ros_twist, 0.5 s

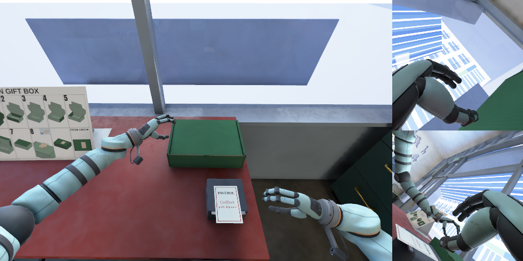R 320 -197 948, 26 82 -50, 18 47 86, 40, tips 13 13 105, 18 66 105, 3 65 105. L 604 100 949, 45 -68 -57, -42 40 -81, 52, tips 13 -7 104, 18 -71 105, 4 -72 105. Base. Head 0 39. Camera 125 -1 1409, 72 0 -70, 0 -100 0

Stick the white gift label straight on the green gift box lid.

right_twist: {linear: {x: -0.034, y: 0.002, z: -0.087}, angular: {x: 0.25, y: -0.08, z: 0.38}}
right_gripper: {position: 0.040}
right_thumb: {thumb_x: 0.000, thumb_y: 0.000, thumb_z: 0.000}
right_index: {index_x: 0.000, index_y: 0.000, index_z: 0.000}
right_middle: {middle_x: 0.000, middle_y: 0.000, middle_z: 0.000}
left_twist: {linear: {x: 0.000, y: 0.000, z: 0.000}, angular: {x: 0.00, y: 0.00, z: 0.00}}
left_gripper: {position: 0.052}
left_thumb: {thumb_x: 0.000, thumb_y: 0.000, thumb_z: 0.000}
left_index: {index_x: 0.000, index_y: 0.000, index_z: 0.000}
left_middle: {middle_x: 0.000, middle_y: 0.000, middle_z: 0.000}
cmd_vel: {linear: {x: 0.000, y: 0.000}, angular: {z: 0.000}}
head: {pan: 0.00, tilt: 0.00}
